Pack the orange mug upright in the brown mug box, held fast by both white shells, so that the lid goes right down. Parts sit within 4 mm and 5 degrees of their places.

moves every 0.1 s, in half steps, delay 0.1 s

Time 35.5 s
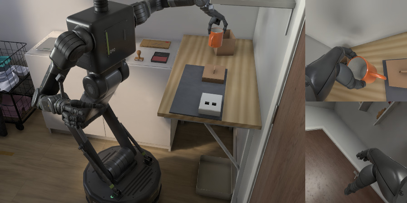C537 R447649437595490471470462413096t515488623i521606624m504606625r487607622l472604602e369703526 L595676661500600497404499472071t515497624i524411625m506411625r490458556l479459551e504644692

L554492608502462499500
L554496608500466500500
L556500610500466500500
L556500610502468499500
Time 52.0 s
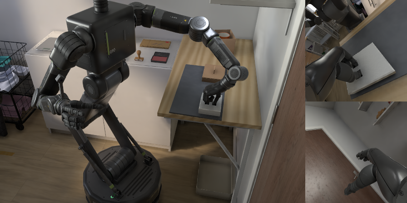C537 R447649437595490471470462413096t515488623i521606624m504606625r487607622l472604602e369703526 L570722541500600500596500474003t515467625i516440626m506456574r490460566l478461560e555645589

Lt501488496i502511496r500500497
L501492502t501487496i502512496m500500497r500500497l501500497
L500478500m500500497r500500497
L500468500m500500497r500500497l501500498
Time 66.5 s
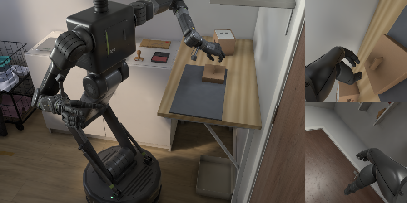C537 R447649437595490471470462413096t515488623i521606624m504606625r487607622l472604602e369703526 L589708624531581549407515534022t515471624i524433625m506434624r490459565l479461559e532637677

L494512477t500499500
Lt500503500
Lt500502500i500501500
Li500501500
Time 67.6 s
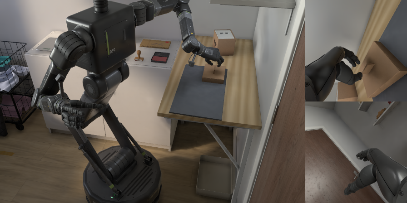C537 R447649437595490471470462413096t515488623i521606624m504606625r487607622l472604602e369703526 L587711619534579551408516536024t515473624i524434626m506434625r490459566l478461560e537638672

L499548498
L500536497
hold
L500506497
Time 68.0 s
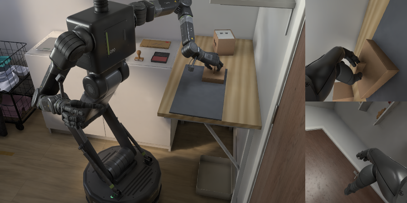C537 R447649437595490471470462413096t515488623i521606624m504606625r487607622l472604602e369703526 L587718619533579552408515537024t515473624i524434626m506434625r490459566l478461560e540639669

hold
hold
hold
Lt500496500i500506500m500505500
hold
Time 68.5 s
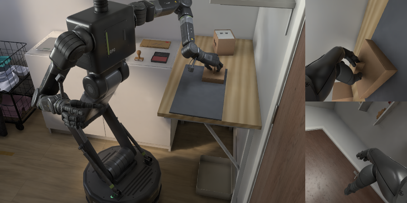C537 R447649437595490471470462413096t515488623i521606624m504606625r487607622l472604602e369703526 L587719619533579551408515537022t515472624i524435626m506435625r490459566l478461560e540640668

Li500506500m500505500
Lt500497501i500506500m500505500
Lt500497501i500506500m500505500
Lt500496500i500507500m500505500
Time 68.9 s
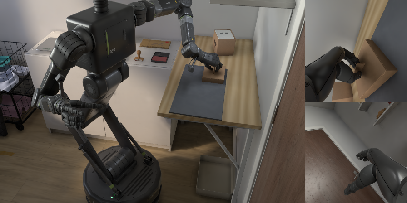C537 R447649437595490471470462413096t515488623i521606624m504606625r487607622l472604602e369703526 L587719619533579551408515537011t515468625i524442626m506441626r490459566l478461560e540640668

Lt500494500i500507500m500505500
Lt500494500m500505500
Lt500498499m500501499
Lt501492497i498506498m500502498r500500499l501500499
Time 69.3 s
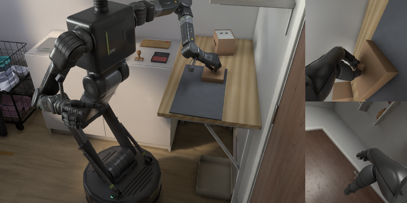C537 R447649437595490471470462413096t515488623i521606624m504606625r487607622l472604602e369703526 L587719619534579551408515537003t515465626i525447627m506446626r490459566l478461560e540640668

Lt501486494i497509496m500505496r500500497l501500497
Lt501486495i498507497m500504498
L502490499i498508497m500505498r500500497l501500497
L500476497r500500497l501500498
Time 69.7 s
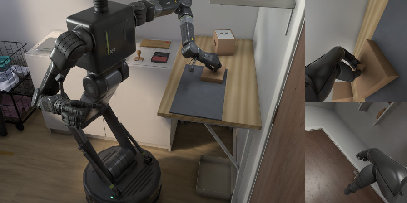C537 R447649437595490471470462413096t515488623i521606624m504606625r487607622l472604602e369703526 L587718619533579551408515537001t515464624i524448626m507446625r490460563l479461557e540640669

L500466497l500500498
L500468497t502487496r500500497l500500498
L502478499
Lm499505498r500500497l500499498
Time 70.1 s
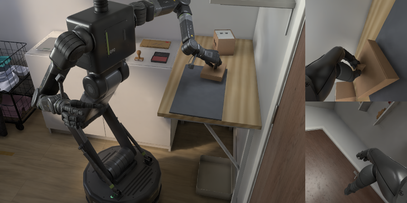C537 R447649437595490471470462413096t515488623i521606624m504606625r487607622l472604602e369703526 L587713619533579551408515537001t515464624i524449626m507446625r491460560l479461554e538638671

L500496497
hold
Lr499499498l500499498
L502496499
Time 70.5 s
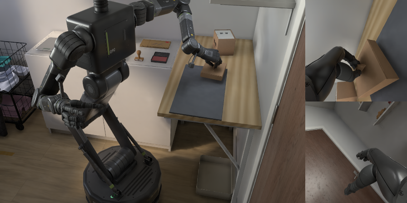C537 R447649437595490471470462413096t515488623i521606624m504606625r487607622l472604602e369703526 L587713619533579551408515537001t515464624i524449626m506446625r491460558l479460553e538638671

L506482513500498500500
L514462530500496500500r500498499l500499499
L522444553500494500500
L528434571500492500500
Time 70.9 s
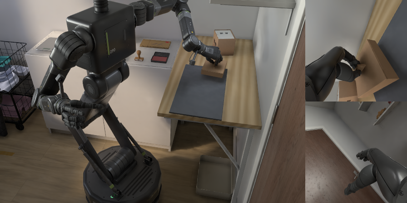C537 R447649437595490471470462413096t515488623i521606624m504606625r487607622l472604602e369703526 L589707624532579552407515535001t515464624i524449626m506446625r490458556l478458551e533637676

L532428583499488498500
L534426586500488497500t503485495m499506497
L537428587500486497500t503483494i497509497e433504540
L539432590502486499500t503481493i497510496m500507496e441508534
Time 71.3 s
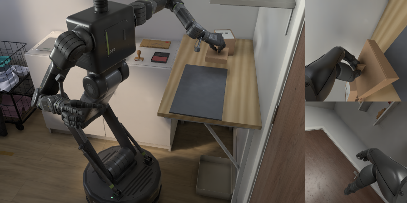C537 R447649437595490471470462413096t515488623i521606624m504606625r487607622l472604602e369703526 L594695639529579554405516528001t515464624i524449626m506447625r490457556l478458550e522636684

L540446594500484500500m500507497e450512526
L541462603502484499500
L542478608500484497500
L543490609500484497500
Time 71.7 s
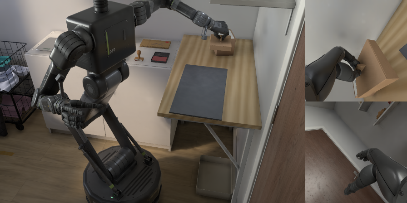C537 R447649437595490471470462413096t515488623i521606624m504606625r487607622l472604602e369703526 L602686660523579557403516517001t515464624i524449626m506447625r490457556l478458550e511637690

L544496611500484497500
L543498609500486497500
L543498607500488497500e494504502
L543498607502488499500e502506499
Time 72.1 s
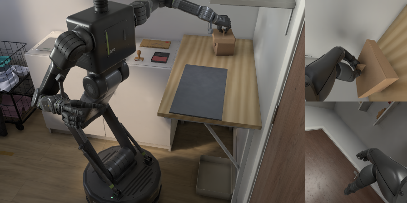C537 R447649437595490471470462413096t515488623i521606624m504606625r487607622l472604602e369703526 L610685682519579559402518508001t515464624i524449626m506447625r490457556l478458550e509637691

L539500600502490499500
L536500589502492499500
L528502568500494497500
L520502545
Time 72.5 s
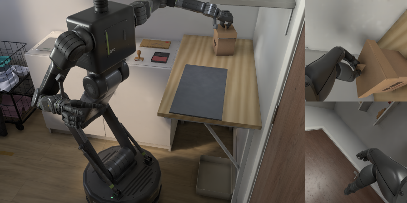C537 R447649437595490471470462413096t515488623i521606624m504606625r487607622l472604602e369703526 L617686700515579560402518502001t515464624i524449626m506447625r490457556l478458550e511637690

L508502521500498500500
Lt503487496i498507497m499505498
hold
hold
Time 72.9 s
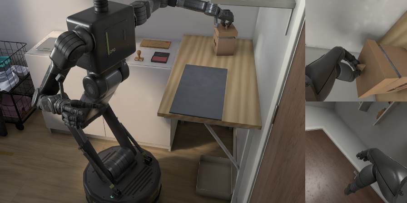C537 R447649437595490471470462413096t515488623i521606624m504606625r487607622l472604602e369703526 L618686703515579560402518501001t515464624i524448626m506447625r490457556l478458550e511637690

L502498496t503486496
hold
L502504496503502500500
L499512496506504501500
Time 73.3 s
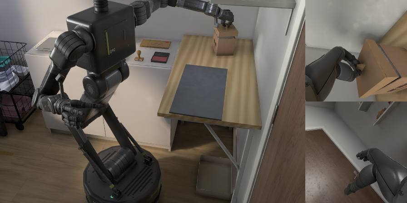C537 R447649437595490471470462413096t515488623i521606624m504606625r487607622l472604602e369703526 L618687703515578560402518501001t515464625i524448626m506447625r490457556l478458550e512637690

L499514496
L499514496
L502512496
L500512497
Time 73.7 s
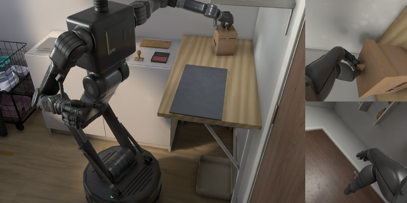C537 R447649437595490471470462413096t515488623i521606624m504606625r487607622l472604602e369703526 L618689703516577561402518503001t515464625i524448626m506447625r490457556l478458550e512637690

L500512497
L500512497
L500516497
L500518497
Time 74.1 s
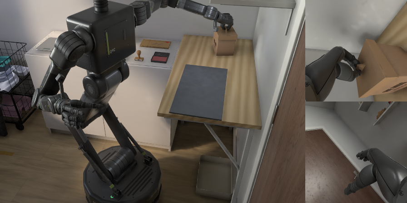C537 R447649437595490471470462413096t515488623i521606624m504606625r487607622l472604602e369703526 L618693703516577561402518503001t515464625i524448626m506446625r490457556l478458550e513637689

L500520497
L500518497
L500514497
L500510497
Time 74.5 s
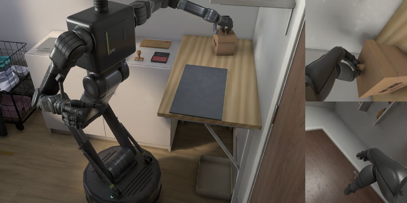C537 R447649437595490471470462413096t515488623i521606624m504606625r487607622l472604602e369703526 L618696703516577561402518503001t515464625i524448626m506446625r490457556l478458550e514637689

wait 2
L500500497
hold
Lt503486495
Lt502493498i499504499m500503499
L500498497t501500500i500501500m500501500
L500496497t500501500i500499500m500499500
Lt500501500i500497500m500498500
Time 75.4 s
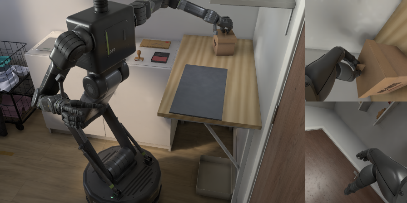C537 R447649437595490471470462413096t515488623i521606624m504606625r487607622l472604602e369703526 L618697703516577561402518503003t515465625i524448626m506446626r490457556l478458550e514637689

L500494497t500502500m500497500
L500492497t500502500i500497500m500497500
L500488497t500507500i500488500m500492500r500500503l500501503
L500484497t500512499i500484500m500487499r500501504
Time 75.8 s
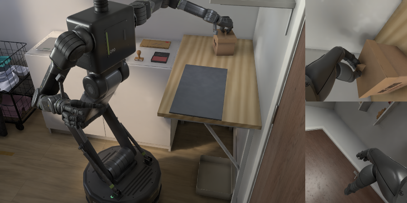C537 R447649437595490471470462413096t515488623i521606624m504606625r487607622l472604602e369703526 L618696703516577561402518503009t514467625i524444626m506443626r490457556l478458551e514637689

L500474497t501515499i499484499m500483499r500502507l501502506
L499460496t500513500i500487499m500486500l500501503e489504505
L485448489t500506500r500499503l501502503e472508512
L462446473t500502500i500496500r500500502l501501503
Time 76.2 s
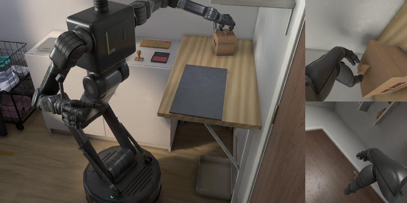C537 R447649437595490471470462413096t515488623i521606624m504606625r487607622l472604602e369703526 L618692703516577561402518503040t515482624i524427625m506426625r490459562l478460556e513637689

L437450459m501499500r500500502
L421456448r500501503
L418462446r500501501l500500501
L424468448r500501501e443504516
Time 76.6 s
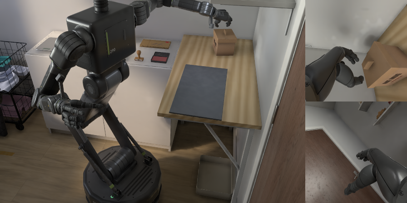C537 R447649437595490471470462413096t515488623i521606624m504606625r487607622l472604602e369703526 L608683697516577561402518503046t515484624i524423625m506423625r490459565l479461559e503638693

L437474459e454510511
L454480469e466508507
L472486481
hold
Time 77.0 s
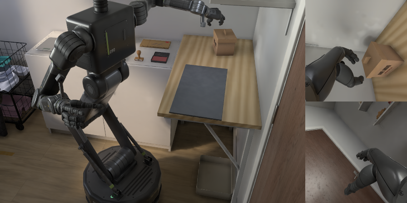C537 R447649437595490471470462413096t515488623i521606624m504606625r487607622l472604602e370703526 L595678689516577561402518503046t515484624i524423625m507423625r490460566l479461559e494639696

hold
hold
hold
hold
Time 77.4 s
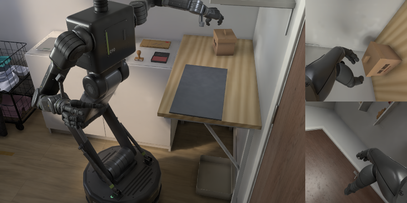C537 R447649437595490471470462413096t515488623i521606624m504606625r487607622l472604602e370703526 L594677688516577561402518503046t515484624i524423625m507423625r490460566l479461559e493639696

hold
hold
hold
hold
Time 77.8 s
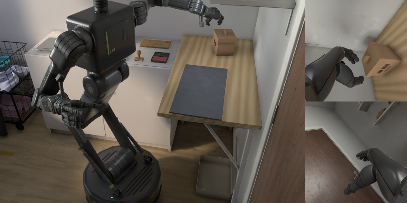C537 R447649437595490471470462413096t515488623i521606624m504606625r487607622l472604602e369703526 L594677688516577561402518503046t515484624i524423625m507423625r490460566l479461559e493639696

hold
hold
hold
hold
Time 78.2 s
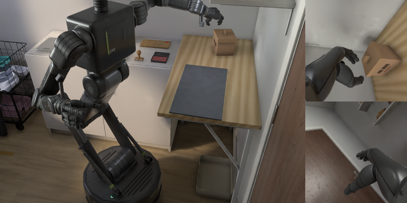C537 R447649437595490471470462413096t515488623i521606624m504606625r487607622l472604602e369703526 L594677688516577561402518503046t515484624i524423625m507423625r490460566l479461559e493639696

done
